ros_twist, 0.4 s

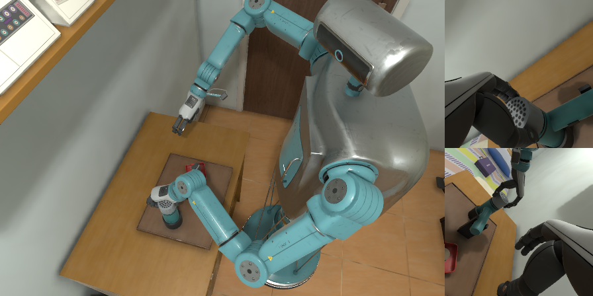R 502 -141 257, 30 6 -95, 38 91 18, 63, tips 15 8 125, 21 86 126, 4 85 126. L 517 145 179, 0 -1 -100, -100 -5 0, 49, tips 16 -14 124, 20 -78 125, 4 -79 125. Base. Camera 274 527 1107, 7 -57 -82, -99 -12 0

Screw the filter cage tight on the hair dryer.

right_twist: {linear: {x: 0.000, y: 0.000, z: 0.000}, angular: {x: 0.00, y: 0.00, z: 0.00}}
right_gripper: {position: 0.063}
right_thumb: {thumb_x: 0.000, thumb_y: 0.000, thumb_z: 0.000}
right_index: {index_x: 0.000, index_y: 0.000, index_z: 0.000}
right_middle: {middle_x: 0.000, middle_y: 0.000, middle_z: 0.000}
left_twist: {linear: {x: -0.006, y: 0.003, z: -0.001}, angular: {x: -0.01, y: 0.01, z: -1.75}}
left_gripper: {position: 0.034}
left_thumb: {thumb_x: -0.003, thumb_y: -0.002, thumb_z: 0.000}
left_index: {index_x: -0.001, index_y: -0.002, index_z: 0.002}
left_middle: {middle_x: 0.000, middle_y: 0.000, middle_z: 0.000}
cmd_vel: {linear: {x: 0.000, y: 0.000}, angular: {z: 0.000}}
